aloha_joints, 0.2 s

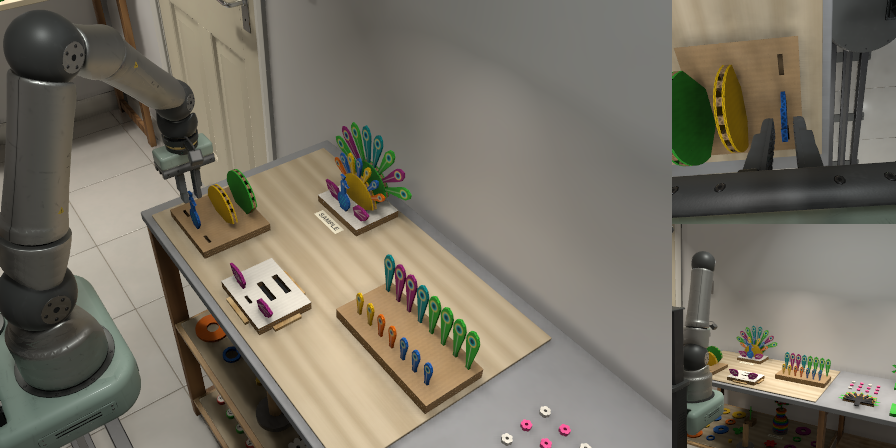R joints -14 15 19 122 -7 44 -51, 389 211 115, 0 0 -100, -100 1 0, 18. Torso joints 463. Camera 12 -855 971, 43 62 -65, 82 -58 0
[-0.244, 0.267, 0.340, 2.121, -0.130, 0.776, -0.896, 0.17, 0.463]

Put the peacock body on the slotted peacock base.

[-0.252, 0.294, 0.334, 2.135, -0.145, 0.736, -0.882, 0.17, 0.463]
